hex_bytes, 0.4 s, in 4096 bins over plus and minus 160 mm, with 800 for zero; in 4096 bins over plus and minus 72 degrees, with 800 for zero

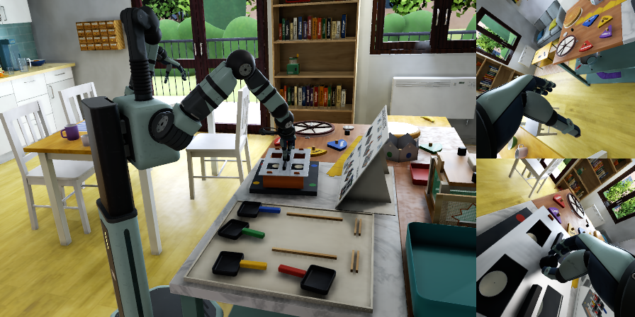R 159 565 1480, -1 100 0, 30 0 95, 21, tips 12 21 104, 19 55 105, 5 55 105, -8 34 51. L -318 317 1912, 0 100 0, -86 0 -52, 81, tips 13 10 103, 18 -89 104, 3 -89 105, -11 -90 102. Base. Camera 1518, -2 36 93, 100 5 0

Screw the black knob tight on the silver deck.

8018108057F67FFCEBEBD7F47C981780C81C80D80181B81880080D7DC7FB7FD803800800800000800800800800800800800800800800800800800800800
